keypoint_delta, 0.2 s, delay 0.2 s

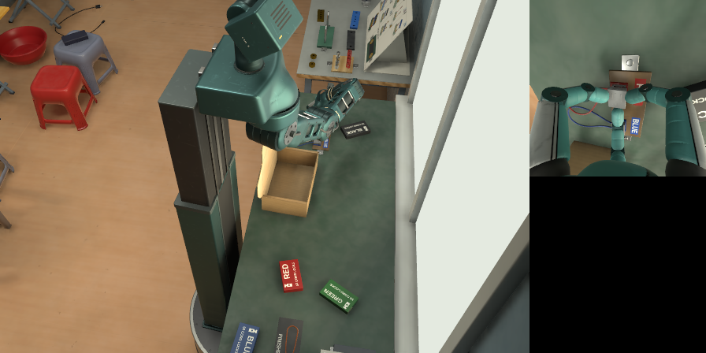R 187 1358 1398, -18 98 4, 75 16 -65, 25, tips 0 -23 136, 18 10 136, -16 9 136. Base. Camera 2180, -1 76 64, 100 2 0

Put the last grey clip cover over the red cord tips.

R503509499496498498490498504t500500500i499500499m500499500 B500500500
